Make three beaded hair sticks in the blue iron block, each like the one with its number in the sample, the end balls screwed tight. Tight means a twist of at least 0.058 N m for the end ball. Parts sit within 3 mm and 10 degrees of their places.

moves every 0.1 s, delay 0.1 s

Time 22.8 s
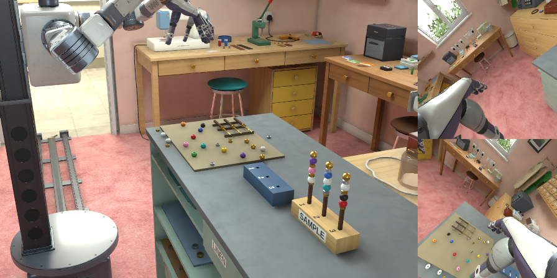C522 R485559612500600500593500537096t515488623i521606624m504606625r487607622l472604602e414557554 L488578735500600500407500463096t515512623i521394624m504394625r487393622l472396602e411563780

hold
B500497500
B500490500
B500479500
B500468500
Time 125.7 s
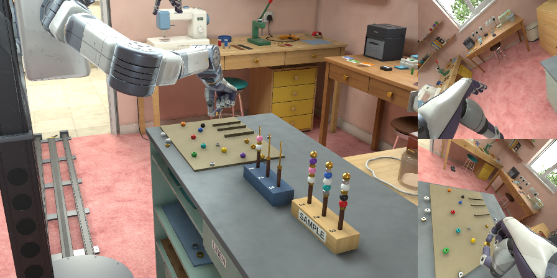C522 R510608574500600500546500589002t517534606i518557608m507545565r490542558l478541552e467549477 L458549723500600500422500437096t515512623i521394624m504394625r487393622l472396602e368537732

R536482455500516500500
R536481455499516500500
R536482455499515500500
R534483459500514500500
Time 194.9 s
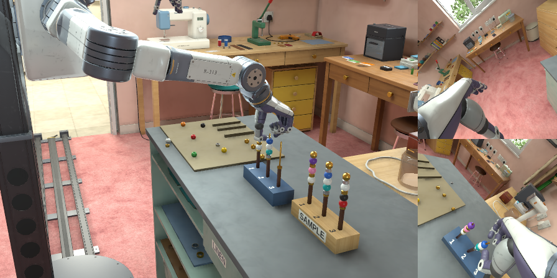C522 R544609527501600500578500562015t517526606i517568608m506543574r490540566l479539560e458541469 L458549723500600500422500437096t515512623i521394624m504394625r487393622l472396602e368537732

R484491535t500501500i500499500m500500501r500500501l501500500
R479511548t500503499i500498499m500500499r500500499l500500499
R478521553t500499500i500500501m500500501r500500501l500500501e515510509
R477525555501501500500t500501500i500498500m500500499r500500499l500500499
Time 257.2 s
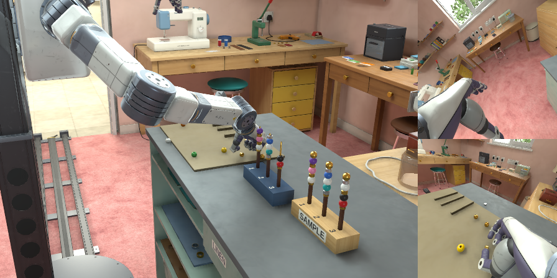C522 R528638580472590533576500565013t518528607i518567607m506544574r490540566l478539559e472569489 L458549723500600500422500437096t515512623i521394624m504394625r487393622l472396602e368537732

R497508496
R497511496
R498512497
R498512499
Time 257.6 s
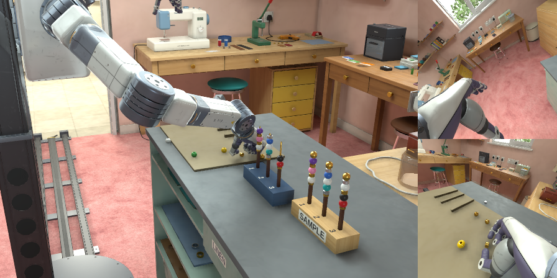C522 R527641579472590533576500565013t518528607i518567607m506544574r490540566l478539559e471570489 L458549723500600500422500437096t515512623i521394624m504394625r487393622l472396602e368537732

R499511500
hold
R500503500
hold
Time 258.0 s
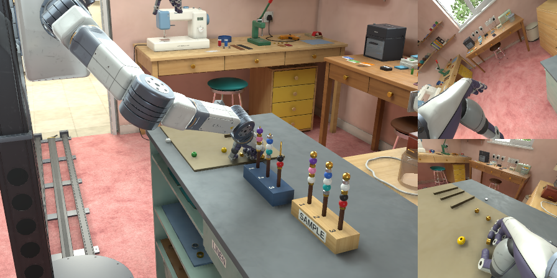C522 R527644579471590533576500565013t518527607i518567607m506544574r490540566l478539559e471572490 L458549723500600500422500437096t515512623i521394624m504394625r487393622l472396602e368537732

Rt500505500i500496501
hold
Ri501495500
Ri501495500
Ri501495500
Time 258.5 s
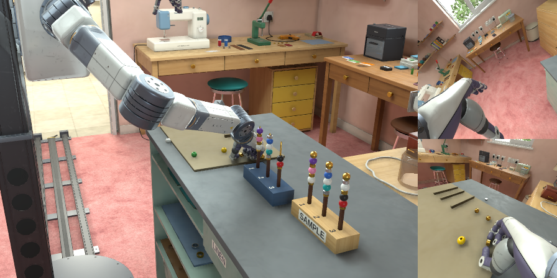C522 R527644578472590533576500565007t518532607i518564608m506544574r490540566l478539559e471572490 L458549723500600500422500437096t515512623i521394624m504394625r487393622l472396602e368537732

Rt499497500i500495500
Rt499496500i500495500
Ri500495500
Rt500498500i501495500
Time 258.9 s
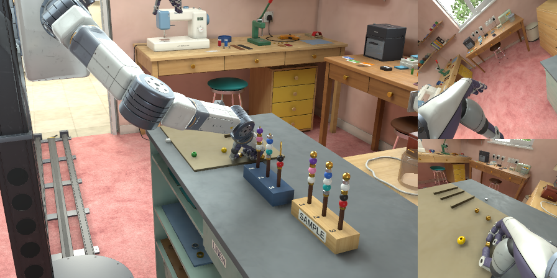C522 R527644578472590533576500565005t517531606i518558608m506544574r490540566l478539559e471572490 L458549723500600500422500437096t515512623i521394624m504394625r487393622l472396602e368537732

Ri501495499
Rt500503499i500498498r500500499l501500500
Rt500504499i500499498m500500497r500500497l501500498
Rt500503499i500500499
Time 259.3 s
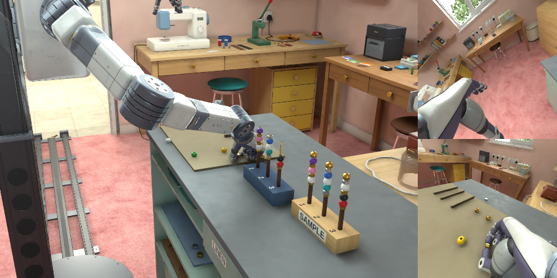C522 R527644578472590533576500565005t517529606i519553608m506543574r490540566l478539559e471572490 L458549723500600500422500437096t515512623i521394624m504394625r487393622l472396602e368537732

Ri500498499m500500497r500500497l500500497
Rt500501500m500500497r500500497
Rl500501498
hold
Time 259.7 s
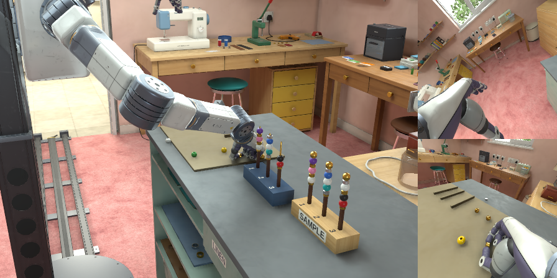C522 R527645578472590533576500565003t518531606i519555608m506544570r490540562l479540556e471572490 L458549723500600500422500437096t515512623i521394624m504394625r487393622l472396602e368537732

hold
R500499500499500499500
R500498500497500497500
R500497500493500494500
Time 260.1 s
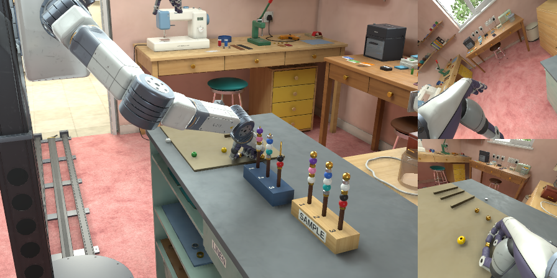C522 R527644578472591532576500565003t518531606i519555608m506544569r490540561l479540555e471572490 L458549723500600500422500437096t515512623i521394624m504394625r487393622l472396602e368537732

R500497501489500491500
R499497501486500489500
R499498501485500488500
R500498500485500487500
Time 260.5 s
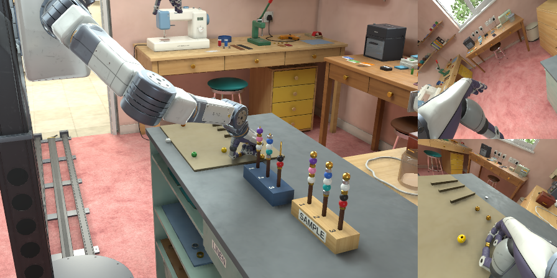C522 R527644578483597519576500565003t518531606i519555608m506544569r490540561l479540555e472569489 L458549723500600500422500437096t515512623i521394624m504394625r487393622l472396602e368537732

R500499501484500487500e503503505
R500500501484500487500
R500499501484500486500
R500500500483500486500
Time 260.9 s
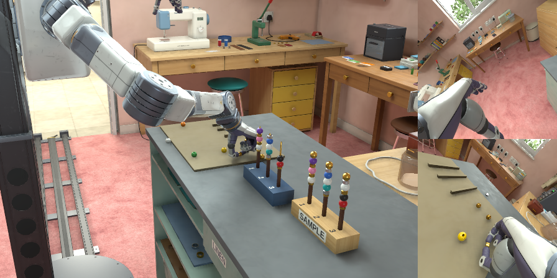C522 R528643577500600499576500565003t518531606i519555608m506544569r490540561l479540555e473570491 L458549723500600500422500437096t515512623i521394624m504394625r487393622l472396602e368537732

R500500500483500486500
R500500501484500487500
R499500501484500487500
R499500501484500487500
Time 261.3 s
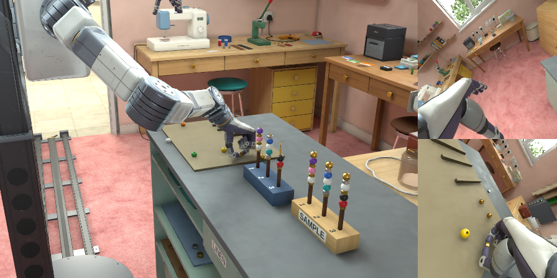C522 R528643577518596479576500565003t518531606i519555608m506544569r490540561l479540555e474574494 L458549723500600500422500437096t515512623i521394624m504394625r487393622l472396602e368537732

R499500501484500487500
R499500501484500487500
R499500501483500487500
R500501501483500487500e505511519
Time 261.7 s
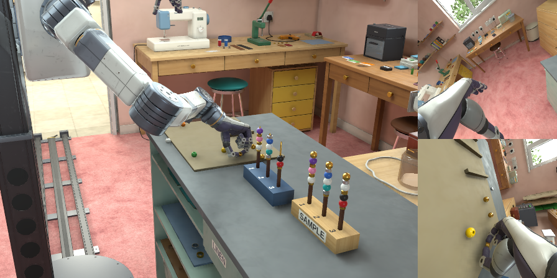C522 R528642576534585460576500565003t518531606i519555608m506544569r490540561l479540555e475579500 L458549723500600500422500437096t515512623i521394624m504394625r487393622l472396602e368537732

R500502501484500487500
R500502501486500488500
R499503501487500489500
R499503500490500492500
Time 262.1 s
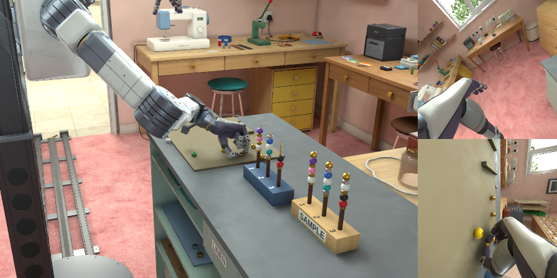C522 R529642576546571447576500565003t518531606i519555608m506544569r490540561l479540555e476583507 L458549723500600500422500437096t515512623i521394624m504394625r487393622l472396602e368537732

R499503500493500495500i500498499r500501499
Ri500499500r500501500
R500501500498500499500t500499500i500501500r500499500
Rt500496500i500503500r500499500
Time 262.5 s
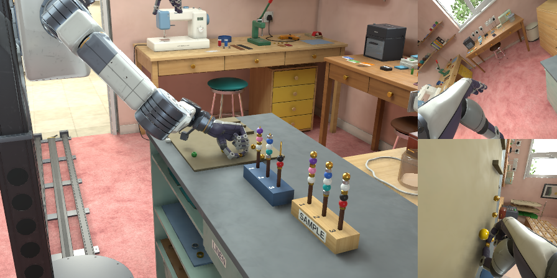C522 R529643576552561440576500565003t518531606i519555608m506544569r490541561l479541555e476586511 L458549723500600500422500437096t515512623i521394624m504394625r487393622l472396602e368537732

R501501500500500500500t500494500i500505500
Rt499492502i498513500m500500502r500500502l500500502
Rt499493501i498513499m500499503
Rt499495500i498511499m500500504
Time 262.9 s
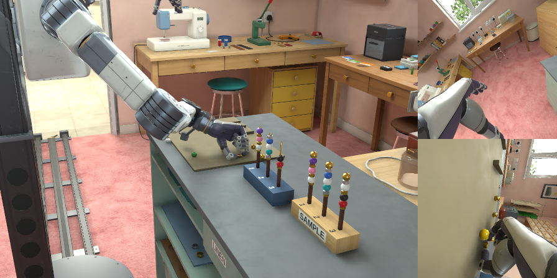C522 R529643576552561440576500565014t517524607i518564608m506544570r490540562l479540556e476586511 L458549723500600500422500437096t515512623i521394624m504394625r487393622l472396602e368537732

Ri500501500m500500503r500500502l500500502
Ri500497501m500501502
Rt501501500r500500502
Rt501502500m500500501r500500502l500499501
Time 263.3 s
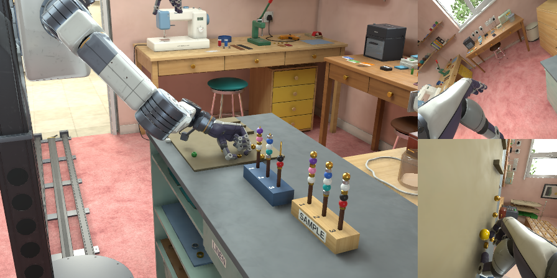C522 R529643576552561440576500565020t516521607i517568608m506544573r490540564l478540558e476586511 L458549723500600500422500437096t515512623i521394624m504394625r487393622l472396602e368537732

Rt501503500
Rt501505500
R500497500t500502499i500498499l501499500
R500491500t501503499i501496498m500500498r500500498l501500498
R500487500503502501500t501503499m500500497r500500497
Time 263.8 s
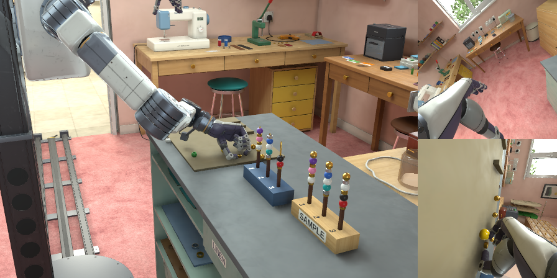C522 R529643576552561440576500565015t517525606i517567608m506543574r490540566l478539559e476586511 L458549723500600500422500437096t515512623i521394624m504394625r487393622l472396602e368537732

R500486500507505503500m500500497l501500497
R500489499512508505500t500501501i499503502m500500502r500500502l500500502
R500492500515510506500i499503502m500500502r500500502l500500502e500495494
R500496499516511506500m500500502l500500502e499496494
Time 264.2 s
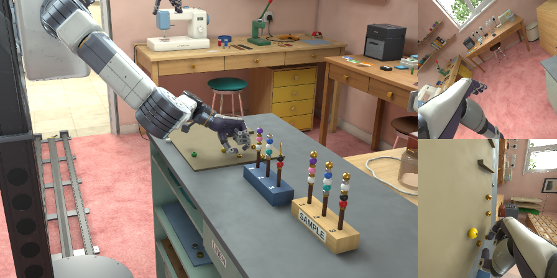C522 R529639576548565441578498562010t518528606i518563606m506543571r491540563l479539557e476585509 L458549723500600500422500437096t515512623i521394624m504394625r487393622l472396602e368537732

R500497500517511507500i500501500m500500501l500500501
R500498499517511507500
R500497499517511507500
R500497499517511506500
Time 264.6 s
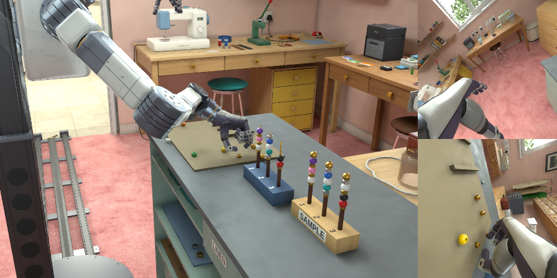C522 R528637576532582453587494548012t517528607i517567608m506543574r491540566l479539559e475584506 L458549723500600500422500437096t515512623i521394624m504394625r487393622l472396602e368537732

R500497499517511507500
R500498498517511507500
R500498498517511507500
R499499499517511506500
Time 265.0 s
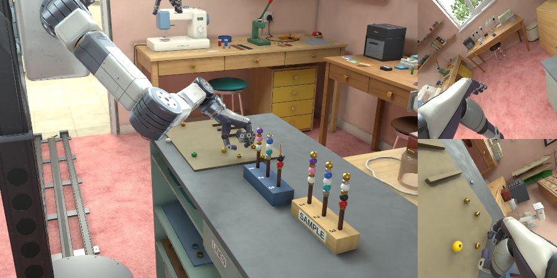C522 R528637576518593468594493533012t517528607i517567608m506543574r491540566l479539559e473583503 L458549723500600500422500437096t515512623i521394624m504394625r487393622l472396602e368537732

R499499499516511506500
R500499498516510506500e496496490
R500500498515510507500
R500503498512508505500
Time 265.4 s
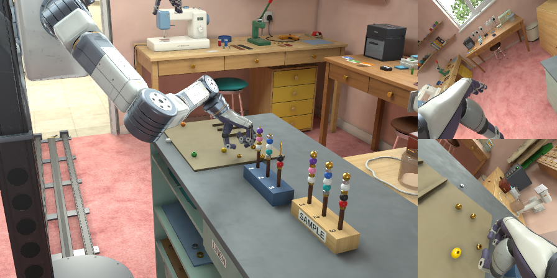C522 R527637577506599487598496518012t517528607i517567608m506543574r491540566l479539559e471583499 L458549723500600500422500437096t515512623i521394624m504394625r487393622l472396602e368537732

R500506499508505503500
R499507500505502502500
R500504500502501501500
hold
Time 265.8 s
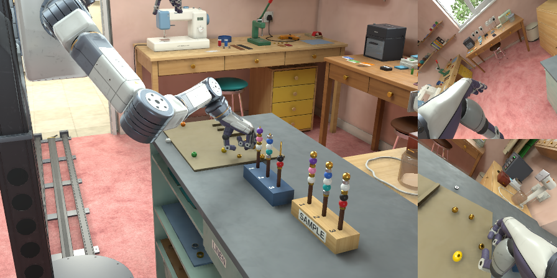C522 R527638577501600499599500510012t517528607i517567608m506543574r491540566l479539559e469583497 L458549723500600500422500437096t515512623i521394624m504394625r487393622l472396602e368537732

hold
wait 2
R500503500
R499507501
R499511500
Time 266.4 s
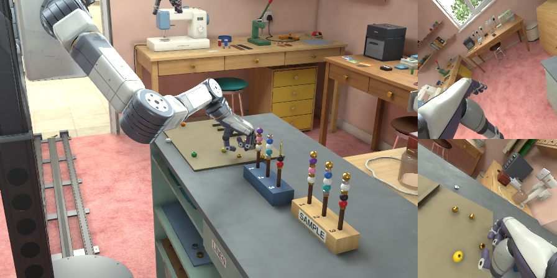C522 R527639577500600500600500510012t517528607i517567608m506543574r491540566l479539559e469583497 L458549723500600500422500437096t515512623i521394624m504394625r487393622l472396602e368537732

R499512500
R500512500
R500510500
R501506500
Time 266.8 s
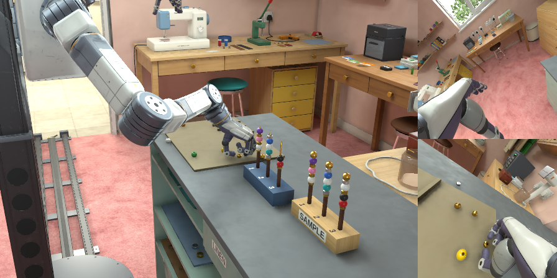C522 R526644577500600500599500510012t517528607i517567608m506543574r491540566l479539559e468584498 L458549723500600500422500437096t515512623i521394624m504394625r487393622l472396602e368537732

hold
hold
Rt500505500i500495501
hold
hold
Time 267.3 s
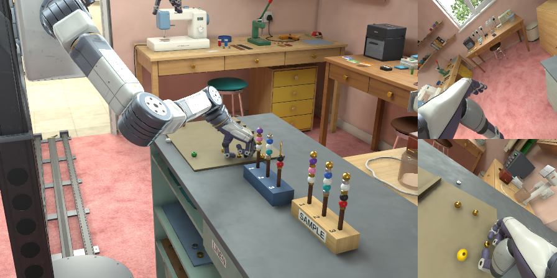C522 R526645577500600500600500510011t517528607i517566608m506543574r491540566l479539559e468585498 L458549723500600500422500437096t515512623i521394624m504394625r487393622l472396602e368537732

Rt500502500i501495500
R499501500i501495500
Rt500502500i501495500
Rt500500499i500499500
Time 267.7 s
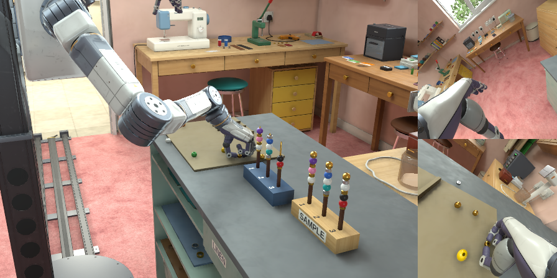C522 R526645577500600500600500510003t517533607i518559608m506543574r491540566l479539559e468585498 L458549723500600500422500437096t515512623i521394624m504394625r487393622l472396602e368537732

Ri500498499m500500499l500500499
Rt501502498i500497498m500500497r500500497l500500497
hold
Rt501504499i501497499m500500497
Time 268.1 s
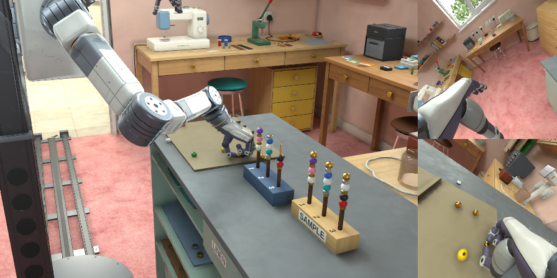C522 R526645577500600500600500510002t517533606i519558607m506543573r491540565l479539558e468585498 L458549723500600500422500437096t515512623i521394624m504394625r487393622l472396602e368537732

Rt500503499i501496499m500500497r499500497l501501498
Rm500500497l501501498
Rm500500497r500500497l500501498
R500498500m500500497r500501497l500500498
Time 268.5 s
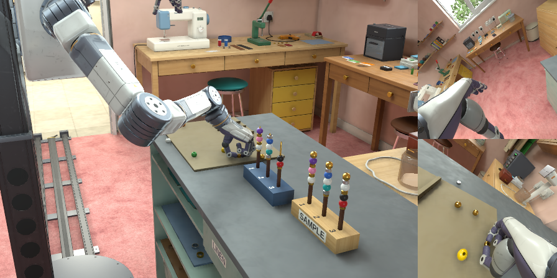C522 R526645577500600500600500510001t518534606i519557608m506543569r490540561l479540555e468585498 L458549723500600500422500437096t515512623i521394624m504394625r487393622l472396602e368537732

R500494500
R501484499m500501498l500501498
R501473499
R503462492m500501499r500501499
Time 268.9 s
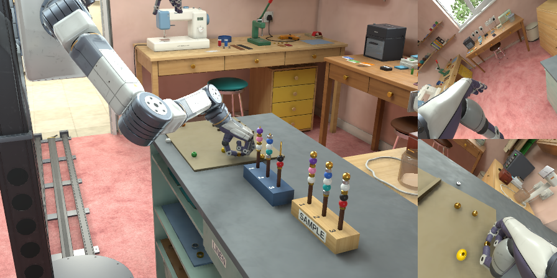C522 R526643577500600500600500510001t518534606i519557608m506543566r490541558l479540553e468584498 L458549723500600500422500437096t515512623i521394624m504394625r487393622l472396602e368537732

R506455481e504473481
R510451470
R512449463
R513451461
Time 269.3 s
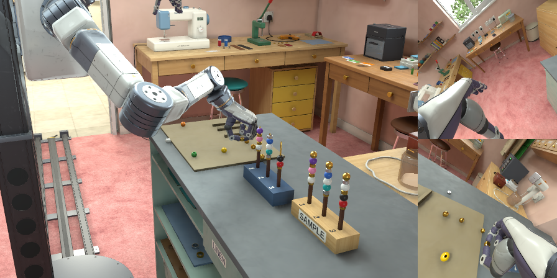C522 R529627571500600500600500510002t518534606i519557608m506545565r490542557l478541552e470575491 L458549723500600500422500437096t515512623i521394624m504394625r487393622l472396602e368537732

R513451460
R514452459
R514454457500501500500
R515461453
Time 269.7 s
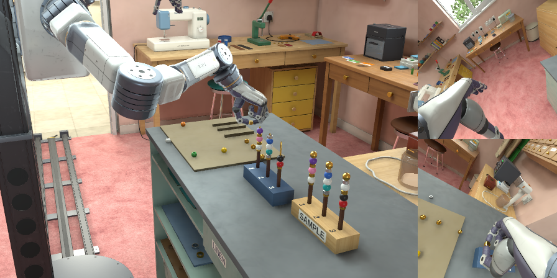C522 R534608556500600500600500510002t518534606i519557608m506545565r490542557l478541552e467561481 L458549723500600500422500437096t515512623i521394624m504394625r487393622l472396602e368537732

R517469448
R519480444
R521489440
R520497442
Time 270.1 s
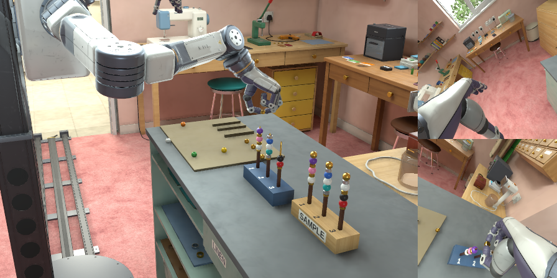C522 R541596537500600500600500509002t518534606i519557608m506545565r490542557l478541552e461548472 L458549723500600500422500437096t515512623i521394624m504394625r487393622l472396602e368537732

R518501446
R514506458
R509513473
R505517486
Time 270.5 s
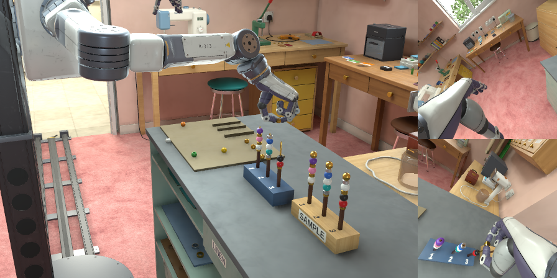C522 R548595517500600500600500509002t518534606i519557608m506545565r490542557l478541552e455540468 L458549723500600500422500437096t515512623i521394624m504394625r487393622l472396602e368537732

R502518495
R500514499
hold
hold
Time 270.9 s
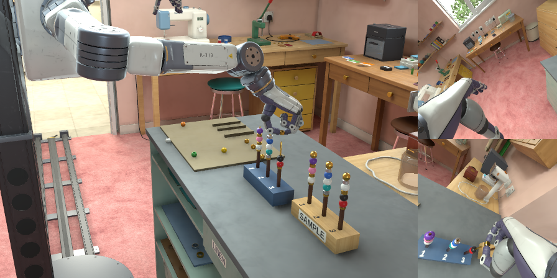C522 R549601514500600500600500509002t518534606i519557608m506545565r490542557l478541552e455541468 L458549723500600500422500437096t515512623i521394624m504394625r487393622l472396602e368537732

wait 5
R500501500
R500503500
R501505500
R501506500
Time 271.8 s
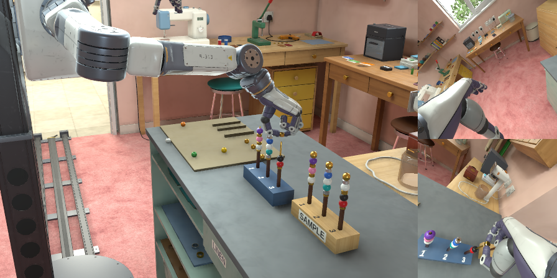C522 R549602514500600500600500509002t518534606i519557608m506545565r490542557l478541552e455541468 L458549723500600500422500437096t515512623i521394624m504394625r487393622l472396602e368537732

R501506500
R500506500t500502499i500495497r500501500
R500505500
R500504500
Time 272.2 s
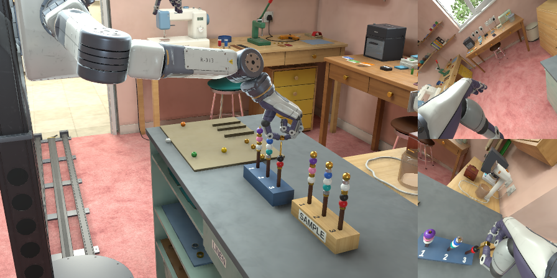C522 R549604514500600500600500509002t518534606i519557608m506545565r490542557l478541552e455542468 L458549723500600500422500437096t515512623i521394624m504394625r487393622l472396602e368537732

hold
R500502500
R500503500
R500505500
